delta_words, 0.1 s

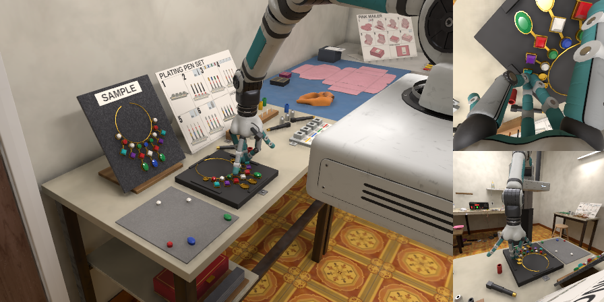R 63 584 1054, 0 100 0, -80 0 60, 0, tips 0 -5 145, 109 -36 132, 6 5 151, -6 5 151, -105 -34 136. Base. Camera 1371, 0 47 88, 100 0 0

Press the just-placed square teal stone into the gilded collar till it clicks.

R left 2 up 6 away 2 tipaway 0t500501500i498501502m494496497r505496496l497499498
